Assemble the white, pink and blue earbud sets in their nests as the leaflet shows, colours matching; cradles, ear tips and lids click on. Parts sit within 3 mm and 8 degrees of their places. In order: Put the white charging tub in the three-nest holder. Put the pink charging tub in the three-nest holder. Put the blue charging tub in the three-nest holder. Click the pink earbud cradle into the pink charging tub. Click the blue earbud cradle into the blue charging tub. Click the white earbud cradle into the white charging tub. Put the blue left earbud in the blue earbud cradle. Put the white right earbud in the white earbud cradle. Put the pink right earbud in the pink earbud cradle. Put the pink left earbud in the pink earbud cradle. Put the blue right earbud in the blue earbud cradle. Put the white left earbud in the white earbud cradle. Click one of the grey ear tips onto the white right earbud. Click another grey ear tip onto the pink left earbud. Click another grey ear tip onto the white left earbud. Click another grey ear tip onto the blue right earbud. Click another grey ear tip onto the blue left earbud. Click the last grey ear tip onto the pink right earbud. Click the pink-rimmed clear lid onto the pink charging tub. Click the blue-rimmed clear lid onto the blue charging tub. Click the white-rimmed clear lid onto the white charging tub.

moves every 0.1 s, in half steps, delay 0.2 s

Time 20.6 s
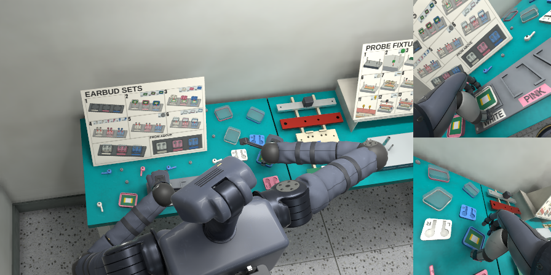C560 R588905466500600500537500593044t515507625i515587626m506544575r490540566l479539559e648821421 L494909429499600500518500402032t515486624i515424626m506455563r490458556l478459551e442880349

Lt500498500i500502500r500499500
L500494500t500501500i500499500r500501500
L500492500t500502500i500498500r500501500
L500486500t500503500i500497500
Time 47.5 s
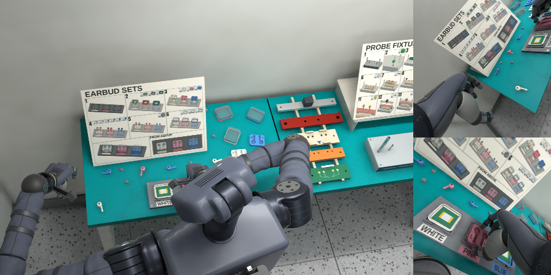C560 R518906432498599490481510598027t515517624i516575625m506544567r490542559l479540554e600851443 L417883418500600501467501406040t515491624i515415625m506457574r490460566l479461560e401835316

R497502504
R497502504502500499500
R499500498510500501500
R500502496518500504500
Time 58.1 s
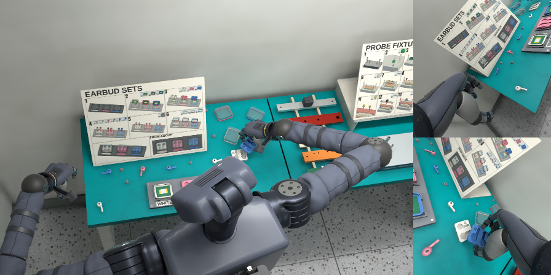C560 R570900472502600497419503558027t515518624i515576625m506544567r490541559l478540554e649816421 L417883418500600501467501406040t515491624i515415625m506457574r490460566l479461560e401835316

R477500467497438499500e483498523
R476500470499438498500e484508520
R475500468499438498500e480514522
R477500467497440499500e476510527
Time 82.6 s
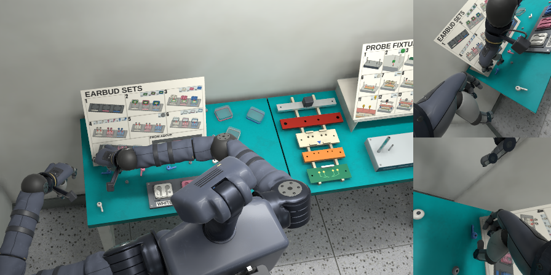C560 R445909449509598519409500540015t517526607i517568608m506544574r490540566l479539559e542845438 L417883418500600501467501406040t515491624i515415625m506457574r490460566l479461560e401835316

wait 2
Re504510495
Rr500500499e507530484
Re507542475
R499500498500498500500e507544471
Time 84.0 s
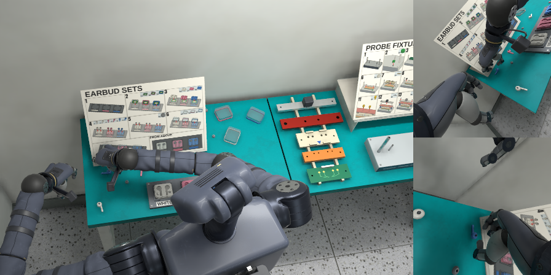C560 R445909449508598519408500540016t518525607i517568608m506544575r490540566l478539560e544859428 L417883418501600501467501406040t515491624i515415625m506457574r490460566l479461560e401835316

R499510498500502500500
R500522496e497498499
R500528496500502500500e497492506
R500526500e496488509
R500520500e498490508
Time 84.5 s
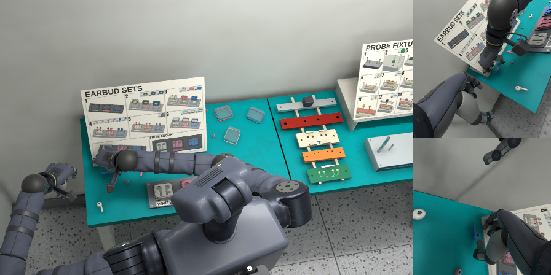C560 R445912448509598519409500541016t518525607i517568608m506544575r490540566l478539560e543859428 L417883418500600501467501406040t515491624i515415625m506457574r490460566l479461560e401835316

R502514499e498492505
Re499496503
hold
R501502502
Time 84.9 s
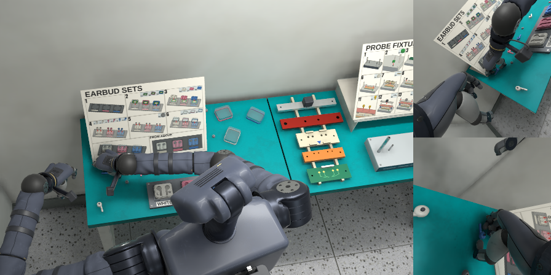C560 R445916448509598519409500541016t518525607i517568608m506544575r490540566l478539560e543857429 L417883418500600501467501406040t515491624i515415625m506457574r490460566l479461560e401835316

hold
Rt500505499i500496500
R501500502i500495500
R501498502e500492509
Rt500502500i501495500e499490510
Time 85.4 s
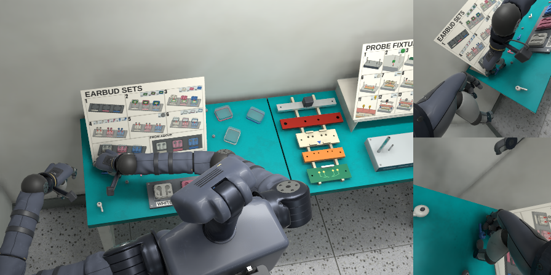C560 R445916448509598519409500541011t518528606i517565607m506544575r490540566l478539560e543857429 L417884418501600501467501406040t515491624i515415625m506457574r490460566l479461560e401835316

Rt500502500i501495500
hold
Rt500503500
Rt500500499m500500499l501500499
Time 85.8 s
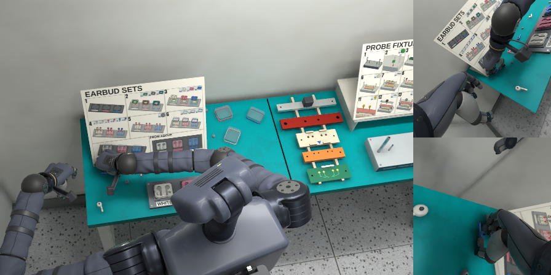C560 R445916448509598519409500541006t518531606i518560608m506543575r490540566l478539560e543856430 L417883418501600501467501406040t515491624i515415625m506457574r490460566l479461560e401835316

Ri500499499m500500498r500500498l501501498
Rm500500497
Rt500501500i500498499m500500497r500500498l500500498
hold
Rr500501499l500500499
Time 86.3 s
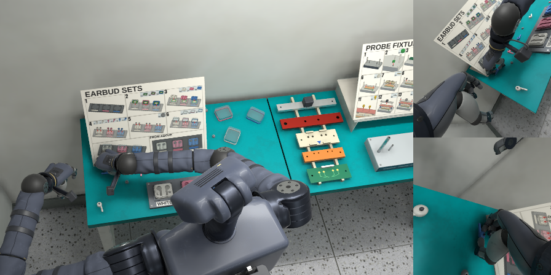C560 R445916448509598519409500541006t518530606i518560607m506544573r490540564l479540558e543856430 L417883418500600501467501406040t515491624i515415625m506457574r490460566l479461560e401835316

Rt500501500r500501499
hold
hold
hold
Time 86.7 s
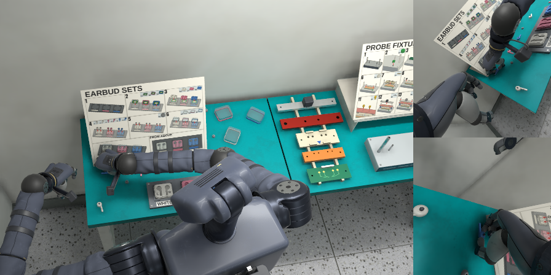C560 R445916448509598519409500541006t518531606i518560607m506544571r490541563l479539557e543856430 L417883418501600501467501406040t515491624i515415625m506457574r490460566l479461560e401835316

R502498499e499490507
R502492499e498484513
R503484501e502484515
R517472497500492500500e521486525
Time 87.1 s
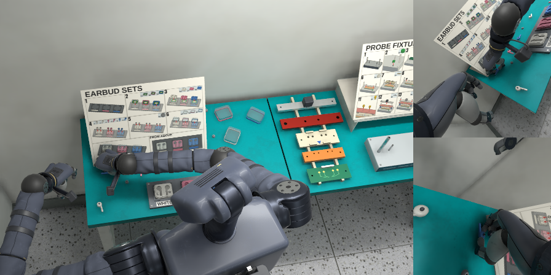C560 R445915448509598519409500541006t518531607i518560607m506544571r490541563l479540557e543854432 L417883418500600501467501406040t515491624i515415625m506457574r490460566l479461560e401835316

R537460496502484499500
R566458495503472498500
R586462493505460497500
R598478491507452496500
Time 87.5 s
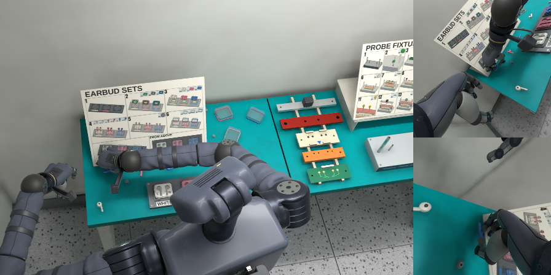C560 R449910448508598520407500536006t518531607i518560607m506544571r490541563l479540557e548852437 L417884418501600501467501406040t515491624i515415625m506457574r490460566l479461560e401835316

R602494489507450496500
R603500491505450497500
R603502491505450497500
R604502490506452499500
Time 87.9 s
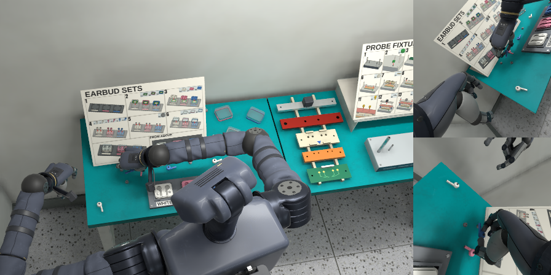C560 R469905446502596528400501503006t518531607i518560607m506544571r490541563l479540557e570848446 L417883418501600501467501406040t515491624i515415625m506457574r490460566l479461560e401835316

R604502490506452499500
R604502492505450502500
R604500492505450502500
R604500492505450502500
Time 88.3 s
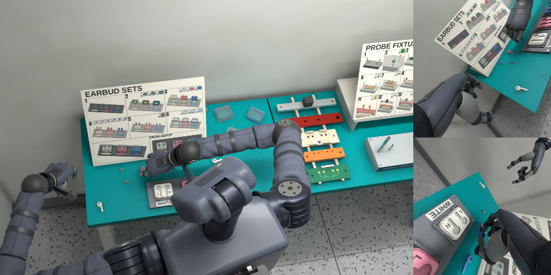C560 R493905443490594532407503463006t518531607i518560607m506544571r490541563l479540557e599836450 L417883418501600501467501406040t515491624i515415625m506457574r490460566l479461560e401835316

R604502494505450502500
R603502495505452502500
R598502495505452504500
R591502495505456504500
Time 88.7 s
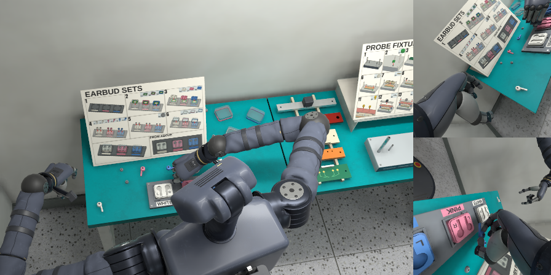C560 R516905442477592530427504432006t518531607i518560607m506544571r490541563l479540557e616824448 L417884418501600501467501406040t515491624i515415625m506457574r490460566l479461560e401835316

R582502495502460503500
R563500497502468503500
R542500497501480502500
R521502500500490500500
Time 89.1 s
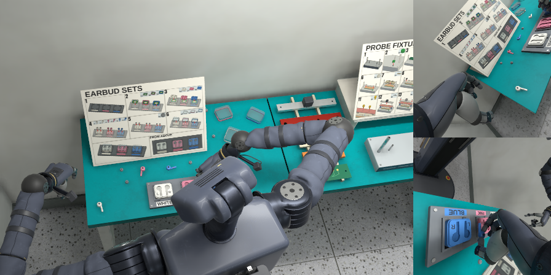C560 R534905440465591524452504412006t518531607i518560607m506544571r490541563l479540557e630823440 L417883418501600501467501406040t515491624i515415625m506457574r490460566l479461560e401835316

hold
hold
hold
hold
